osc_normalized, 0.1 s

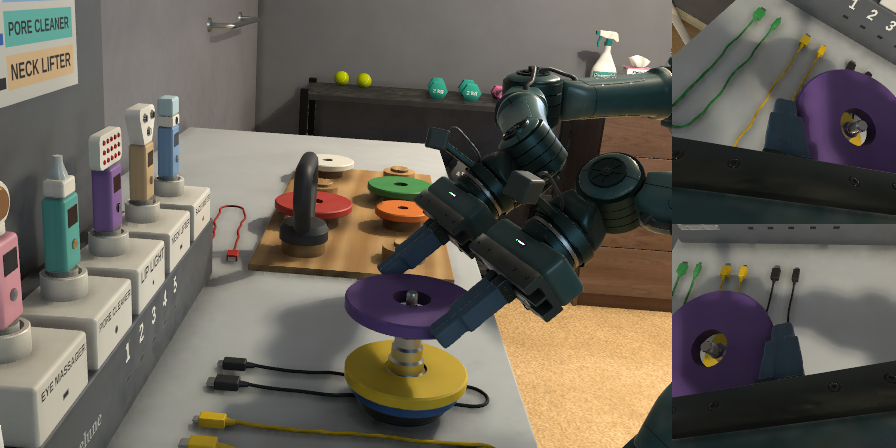R 648 49 128, 76 3 -65, 6 -100 3, 0. L 640 206 126, 77 5 -64, 8 -100 1, 0. Base. Camera 901 820 434, -22 -93 -30, -97 21 6

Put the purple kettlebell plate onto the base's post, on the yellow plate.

[-0.001, 0.003, -0.083, 0.000, 0.000, 0.000, 0.99, 0.001, 0.000, -0.087, 0.000, 0.000, 0.000, 1.00, 0.000, 0.000, 0.000]
